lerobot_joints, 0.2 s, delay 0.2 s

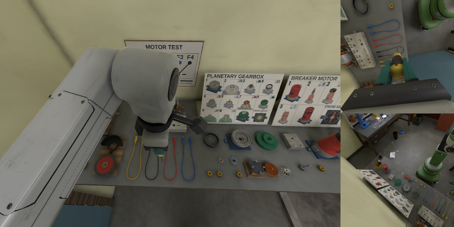R joints -87 78 80 114 -83 -104 -107, 666 200 319, 0 0 -100, -99 14 0, 31. Torso joints 586. Base. Head -6 52. Camera 517 187 650, 61 -6 -79, -10 -99 0
{"j1.pos": -86.8, "j2.pos": 78.1, "j3.pos": 79.7, "j4.pos": 114.1, "j5.pos": -82.9, "j6.pos": -104.0, "j7.pos": -107.4, "grip.pos": 33, "t1.pos": 586.3, "forward.pos": 0.0, "left.pos": 0.0, "turn_left.pos": 0.0, "pan.pos": -6.0, "tilt.pos": 52.0}

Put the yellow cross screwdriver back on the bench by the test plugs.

{"j1.pos": -88.3, "j2.pos": 75.6, "j3.pos": 85.3, "j4.pos": 111.9, "j5.pos": -85.1, "j6.pos": -97.7, "j7.pos": -105.0, "grip.pos": 28, "t1.pos": 586.1, "forward.pos": -0.1, "left.pos": 0.3, "turn_left.pos": 0.1, "pan.pos": -6.0, "tilt.pos": 52.0}
